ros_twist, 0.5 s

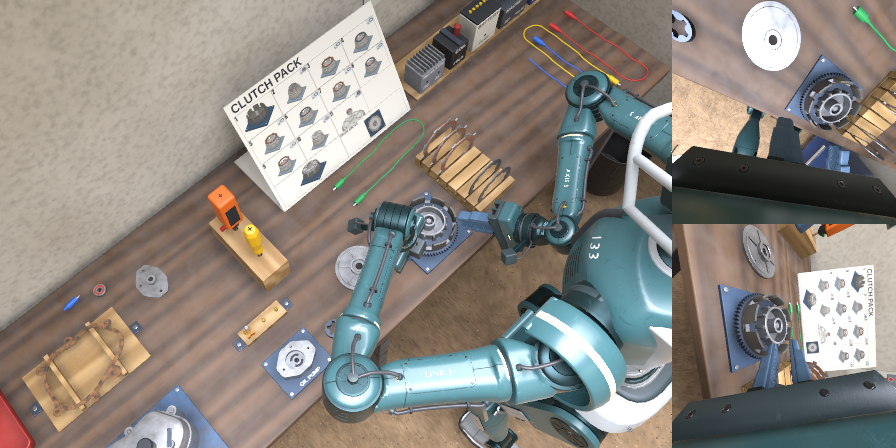R 358 33 112, 83 31 -47, 46 12 88, 16. L 382 192 144, -2 -20 -98, 32 -93 18, 0. Base. Camera 82 597 1328, 34 -27 -90, -68 -74 -4

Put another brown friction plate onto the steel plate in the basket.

right_twist: {linear: {x: 0.069, y: -0.066, z: 0.060}, angular: {x: -0.14, y: 0.68, z: -0.18}}
right_gripper: {position: 0.016}
left_twist: {linear: {x: 0.000, y: 0.000, z: 0.000}, angular: {x: 0.00, y: 0.00, z: 0.00}}
left_gripper: {position: 0.000}
cmd_vel: {linear: {x: 0.000, y: 0.000}, angular: {z: 0.000}}
